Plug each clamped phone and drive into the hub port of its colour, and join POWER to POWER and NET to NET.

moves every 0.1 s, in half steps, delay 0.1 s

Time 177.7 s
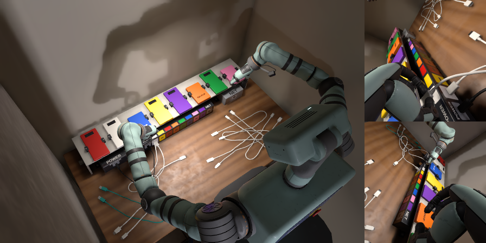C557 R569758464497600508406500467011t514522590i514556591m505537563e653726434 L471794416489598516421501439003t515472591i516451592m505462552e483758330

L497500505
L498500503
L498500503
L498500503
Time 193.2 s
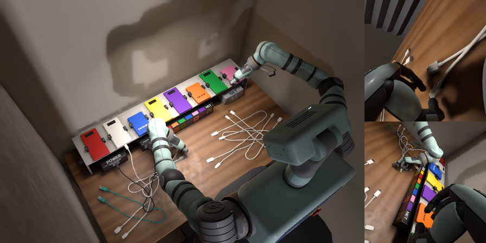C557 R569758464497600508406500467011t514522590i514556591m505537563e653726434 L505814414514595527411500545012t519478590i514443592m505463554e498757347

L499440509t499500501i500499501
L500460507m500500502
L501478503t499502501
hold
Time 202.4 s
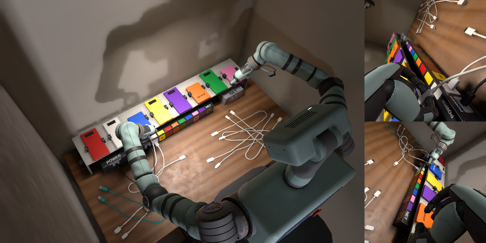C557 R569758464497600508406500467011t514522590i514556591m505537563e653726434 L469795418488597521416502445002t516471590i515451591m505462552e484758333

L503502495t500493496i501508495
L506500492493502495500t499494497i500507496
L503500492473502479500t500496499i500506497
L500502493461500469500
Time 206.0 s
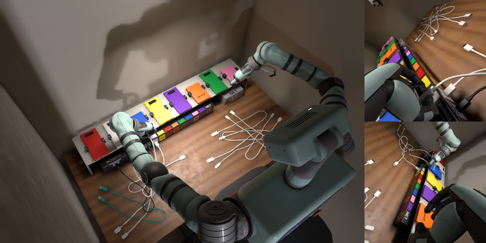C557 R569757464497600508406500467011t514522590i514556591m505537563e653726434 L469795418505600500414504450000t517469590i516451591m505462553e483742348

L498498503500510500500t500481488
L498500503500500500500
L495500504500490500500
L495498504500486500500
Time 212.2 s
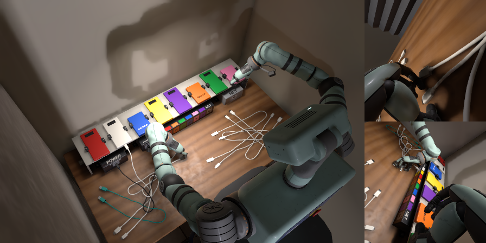C557 R569758464497600508406500467011t514522590i514556591m505537563e653727434 L504818411513595528410500543019t514482591i514438591m505463557e498759344

Li500502501m500501504
Lt501500500i500500501
L496502499t501494499i501505499m500500501
L492502502t501489497i502509497m500500497
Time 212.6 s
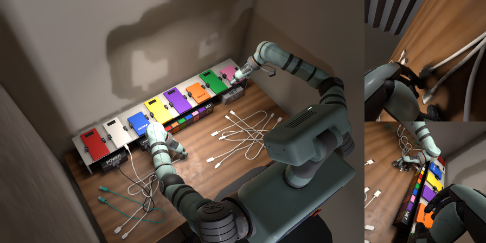C557 R569758464497600508406500467011t514522590i514556591m505537563e653727434 L504818411513595528410500543020t514483590i514437591m505464562e498759344

L491500503t501487496i502511496m500500497
L492494502i501508497
L496474502t499507502i498495503m500500503
L499454502
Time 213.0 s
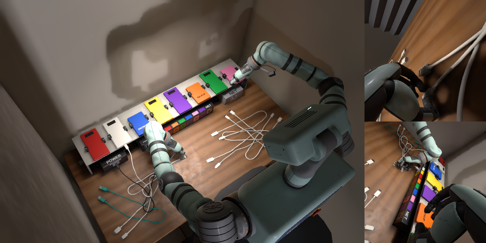C557 R569758464497600508406500467011t514522590i514556591m505537563e653727434 L502817412513595528410500543002t515471587i515448588m505464559e497758346

L503438502t499510503i499493503m500500502
L507432505m500500501
L504448505i500499500
L503470502
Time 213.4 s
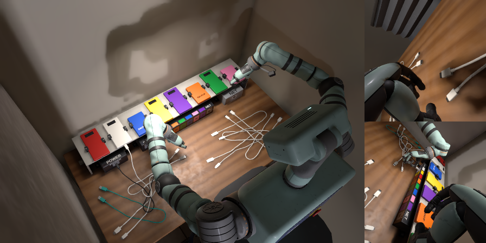C557 R569758464497600508406500467011t514522590i514556591m505537563e653727434 L502803413513595528410499543016t514481590i514440592m505464562e494758344

L502486501
hold
hold
hold
L500528490497504501500t501495500i501505500
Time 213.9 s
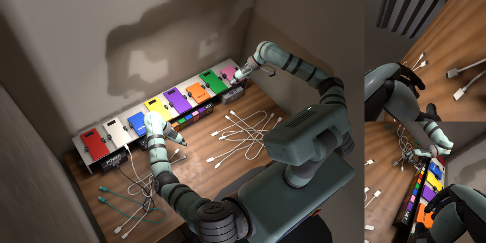C557 R569758464497600508406500467011t514522590i514556591m505537563e653727434 L503800413513595528410500543017t514481590i514440592m505464562e493757344

L497556483496508502500t500497499i500503499
L497566483496508502500t500499500i500502500
L497562486496508502500i500501500
L498548492t500496499i501505498m500500498
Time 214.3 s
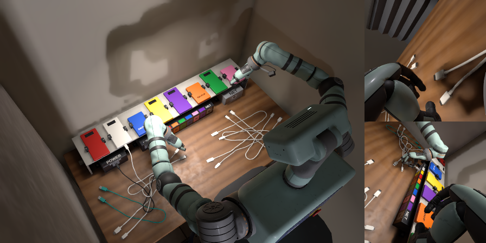C557 R569758464497600508406500467011t514522590i514556591m505537563e653727434 L502810411513596525412500547012t514478590i514443591m505464562e496757345

L501532496t500497500i500502500m500499500
L499518497t500497499i500504499
L499510497t500500501i499499502m500500501
L501506498t500499500i500502500
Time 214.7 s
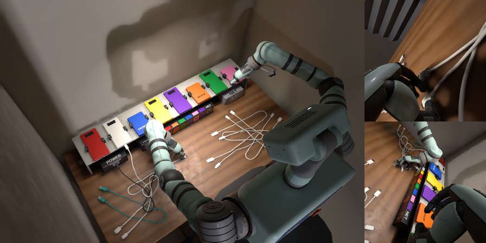C557 R569758464497600508406500467011t514522590i514556591m505537563e653727434 L502818410513596524413500549009t514476590i515446591m505463562e498756348

Lt501501501i500498501
hold
Lt500501500
Lt500497500i500502500
L499502497t500495500i500505500
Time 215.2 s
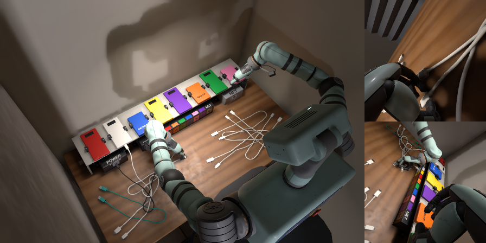C557 R569758464497600508406500467011t514522590i514556591m505537563e653727434 L502818410513596524413500549009t515476590i515445591m505464562e498756348

hold
Li501505500
Lt499500500i500503500
Lt500498498i501504498m500500499
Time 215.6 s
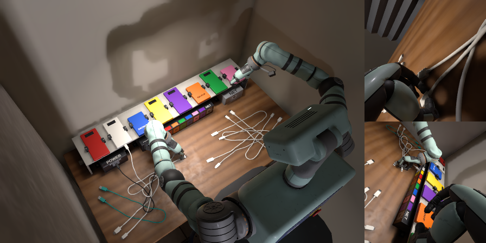C557 R569758464497600508406500467011t514522590i514556591m505537563e653727434 L502818410513596524413500549003t515472591i515450592m505464562e498756348

Lt501493496i502507496m500500497
Lt502489493i502510493
Lt501492495i501508495m500500497
L501498498t501494497i501507497m500500497
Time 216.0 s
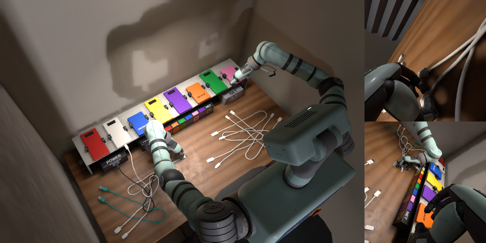C557 R569758464497600508406500467011t514522590i514556591m505537563e653727434 L502819410513596524413500549002t515472590i515451591m505463559e498756348

L501492498t500495498i501505498
L499482497m500500497
L499474497
L499482497m500500497
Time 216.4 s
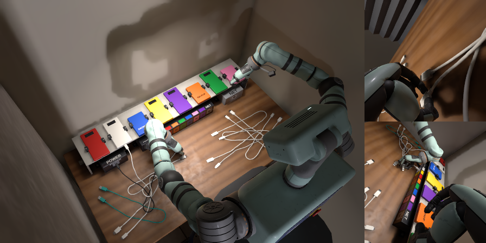C557 R569758464497600508406500467011t514522590i514556591m505537563e653727434 L502815410513596524413500549002t515472590i515451591m505463556e497757347

hold
hold
L500484500500492500500
L496466499500480500500m500499499
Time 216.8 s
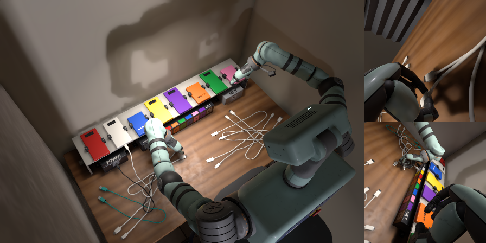C557 R569758464497600508406500467011t514522590i514556591m505537563e653727434 L502813410513596524412500548002t515472590i515451591m505463554e496757346

L483454496503462499500
L470446494503446499500t501494498i501507497
L458452493501438498500t501492497i501508496
L451462493503434499500t501491496i501509495
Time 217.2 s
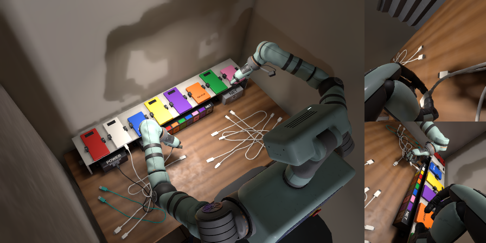C557 R569758464497600508406500467011t514522590i514556591m505537563e653727434 L497802410504596528401499517003t515472590i515451591m505462553e492762337

L448466494503434499500t501489495i502510494
L447470496503434499500t501488495i502511494
L452480503503438499500t501490495i502510494
L458488512504446501500t501491496i502509495
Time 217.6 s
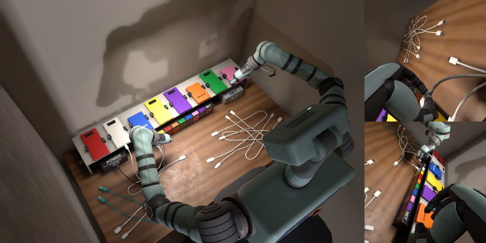C557 R569758464497600508406500467011t514522590i514556591m505537563e653727434 L485795409490596528406500466003t515472590i515451591m505462553e488765325

L471496514502462501500t501490495i502510494
L484502513502478501500t502488494i503511493
L494504508502490501500t501492497i501508496
Lt501495498i501505497
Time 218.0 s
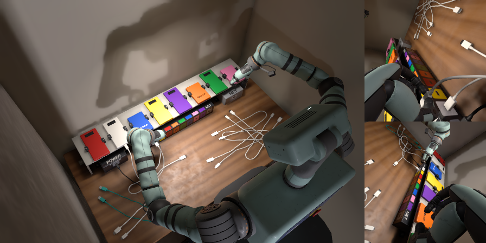C557 R569758464497600508406500467011t514522590i514556591m505537563e653727434 L479794412483595526417500444003t515472590i515451591m505462553e488767323

hold
hold
hold
L484502501498502499500
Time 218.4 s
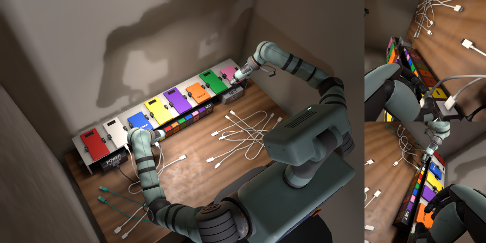C557 R569758464497600508406500467011t514522590i514556591m505537563e653727434 L479794412483595526418500443003t515472590i515451591m505462553e488767323

L468502505498502496500
L464502510498502496500
L469502513499502497500
L479500510i501506497
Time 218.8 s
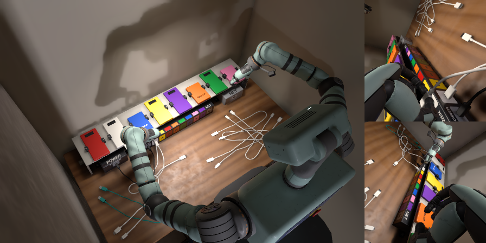C557 R569758464497600508406500467011t514522590i514556591m505537563e653727434 L473794414486596524417501445003t515472590i515451591m505462553e486763327

L489500505500500500500
L496500502500500500500
Li501505497
hold
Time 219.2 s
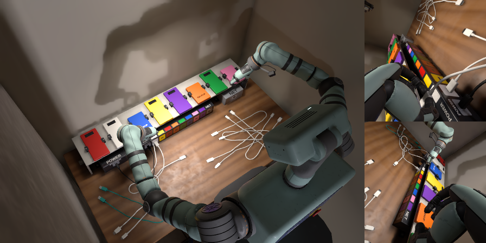C557 R569758464497600508406500467011t514522590i514556591m505537563e653727434 L470794416486596524416502445003t515472590i515451591m505462553e485761329

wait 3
L499500502
L498500503
L498500503
L498500503
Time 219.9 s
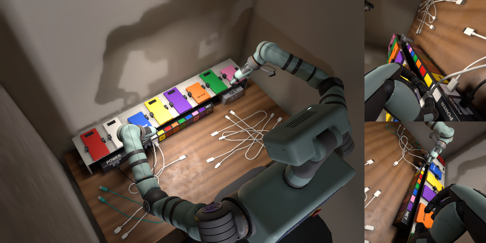C557 R569758464497600508406500467011t514522590i514556591m505537563e653727434 L470794416486596524417502445003t515472590i515451591m505462553e485761330

L497500505
Lt500494497i501507496
L498502503t500492497i502508496
L496502502t500491496i502509495
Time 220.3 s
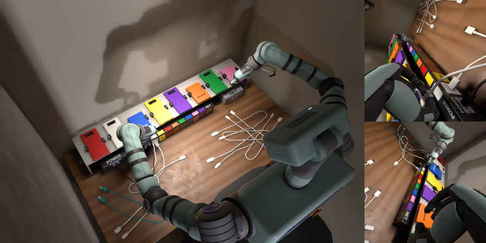C557 R569758464497600508406500467011t514522590i514556591m505537563e653727434 L470794417486596524416502445003t516472590i515451591m505462553e485760331

Lt500490495i502510494
Lt500488494i502511493
L502502501i502512493
hold
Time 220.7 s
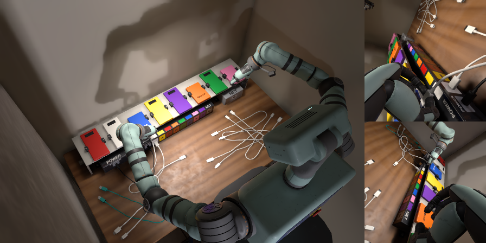C557 R569758464497600508406500467011t514522590i514556591m505537563e653727434 L469794417486596524416502445003t516472590i515451591m505462553e485759331

hold
hold
hold
L497500501500506500500t501482490i504516489
L496500502500512500500t501479487i504519486
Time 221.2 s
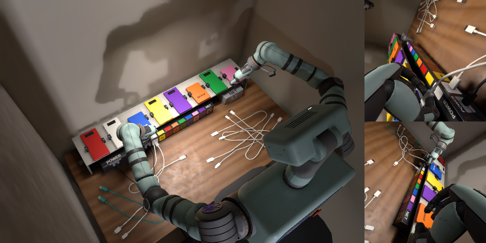C557 R569758464497600508406500467011t514522590i514556591m505537563e653727434 L469794418486596524416502445003t516472590i515452591m505462553e485760331

L495500504500516500500t501478486i505520485
L494500505501518498500t501478486
L497500505501518498500
L495500507500514500500
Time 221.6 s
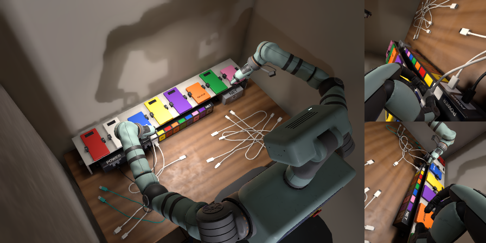C557 R569757464497600508406500467011t514522590i514556591m505537563e653727434 L469794418489596526411502455002t517472591i515451591m505462553e484757334

L497500505500500500500
L497500505500486500500
L498500503500478500500i505521484
L495498504500476500500
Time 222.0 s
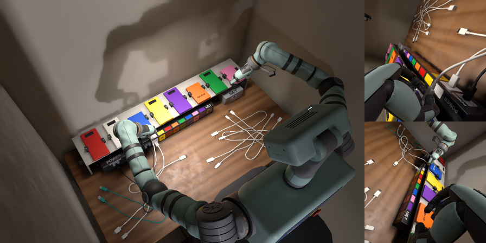C557 R569758464497600508406500467011t514522590i514556591m505537563e653727434 L468794419490596526410502456000t518469589i515451592m505462553e483756335

L494500505500490500500
L494500505500504500500t498481488i505522483
hold
L492498504500502500500
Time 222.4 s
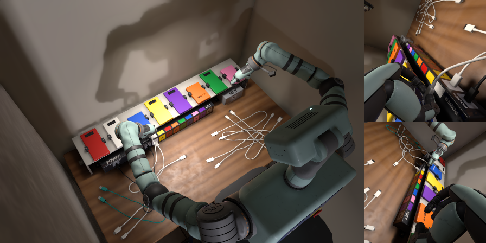C557 R570757464497600508406499467011t514522590i514556591m505537563e653727434 L468794419487596525414502449000t519469589i515451592m505462553e484757334

hold
Lt499481487i505521484
L495500504
hold
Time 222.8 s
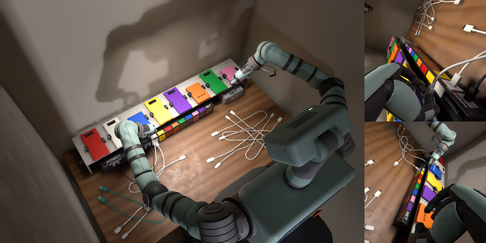C557 R570757464497600508406499467011t514522590i514556591m505537563e653727434 L468794419488596525414502450000t519469589i515451592m505462553e484756335

L494500501
L498500499
L499500497505500503500
L499500497510500507500
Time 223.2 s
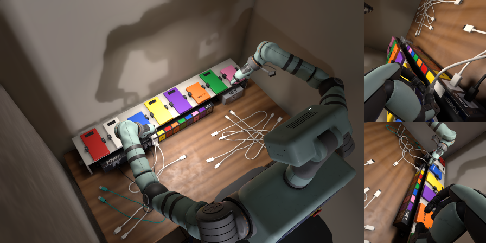C557 R569758464497600508406500467011t514522590i514556591m505537563e653727434 L468794419487596525414502450000t519469589i515451592m505462553e484757334

L501500496512500508500
L499498497511500505500
L499500497507500505500
hold
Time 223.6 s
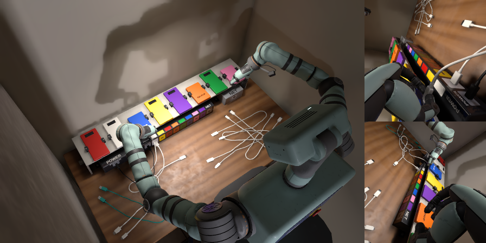C557 R569758464497600508406500467011t514522590i514556591m505537563e653727434 L468794419483593532413501450000t519469589i515451592m505462553e485760331

hold
L498498499502502489500
L498500499502502482500
L497500498501504481500
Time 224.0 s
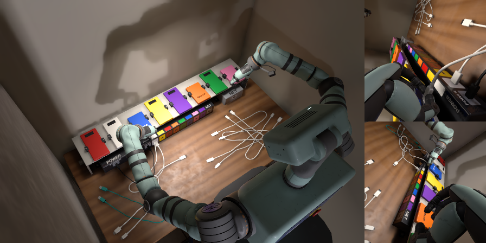C557 R569758464497600508406500467011t514522590i514556591m505537563e653727434 L468794419485593534413504451000t519469589i515451592m505462553e485760331

L496500499500504483500
L497500501501508488500
L496500502500510493500
L496500502497508498500
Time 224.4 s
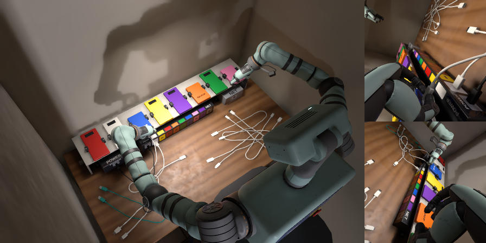C557 R569758464497600508406500467011t514522590i514556591m505537563e653727434 L469794419498594534412514454000t518469589i515451592m505462553e484757334

L495498504
L495500504498496503500
L495500504499488504500
L494500505499486502500
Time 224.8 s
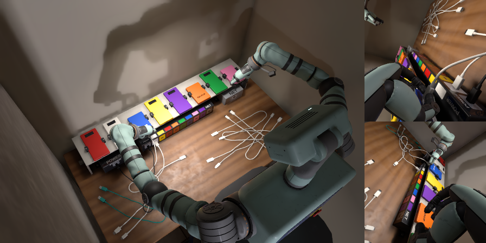C557 R569758464497600508406500467011t514522590i514556591m505537563e653727434 L468794419498595532411513456000t519469589i515451592m505462553e483756335

L492500504500490500500
L491500506500500500500
L491500506500508500500
L492500504500508500500
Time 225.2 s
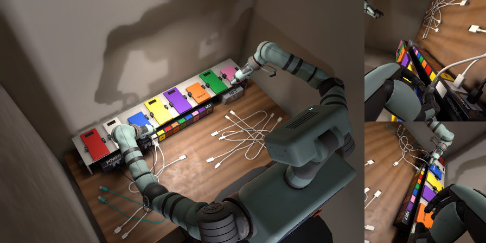C557 R570757464497600508406499467011t514522590i514556591m505537563e653727434 L468794420495595532414512451000t520468589i515451592m505462553e484757334

L492500504
hold
hold
L496500502
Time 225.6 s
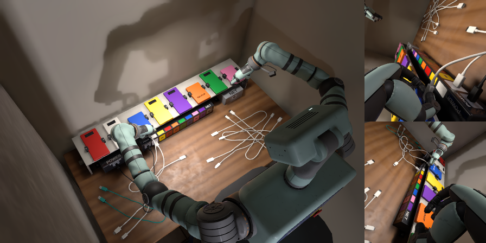C557 R570757464497600508406499467011t514522590i514556591m505537563e653727434 L468794420496595532412512454000t521468588i515451592m505462553e483756335

L498500499
L499502497
L502502494
L502500494
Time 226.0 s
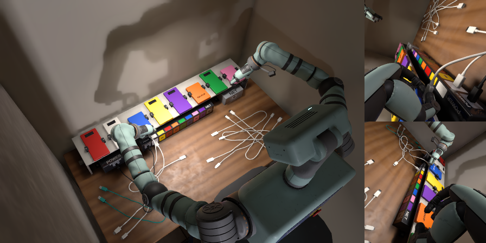C557 R569758464497600508406500467011t514522590i514556591m505537563e653727434 L468794420496595532412512454000t520468588i515451592m505462553e483756335

hold
L501498498t499484490i505520485
Lt499482488i505522483
hold
